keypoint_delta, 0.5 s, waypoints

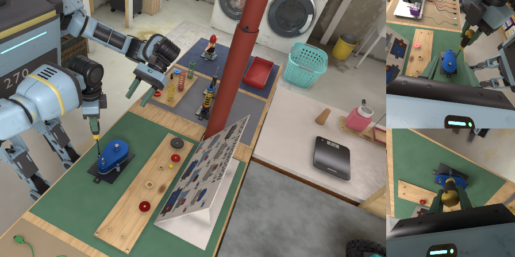R -223 665 618, 1 100 -1, -23 1 97, 32. L -100 614 708, -43 61 -67, -84 1 54, 55. Base. Camera 884, 12 71 69, 99 -16 0

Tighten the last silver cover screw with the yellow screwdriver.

R500502499471501536526500460 L500500500501501500501501500 B499500500
